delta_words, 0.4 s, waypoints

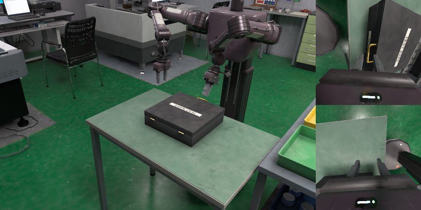R 31 667 1536, 0 100 0, 67 0 74, 52. L 285 687 1385, -32 88 -35, -57 -47 -67, 29. Base. Camera 797, 1 48 88, 100 -1 0

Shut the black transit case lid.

R left 2 away 1 tipaway 0 open 4 L right 11 up 25 near 17 tipaway 7 tipright 6 open 15 B500500500
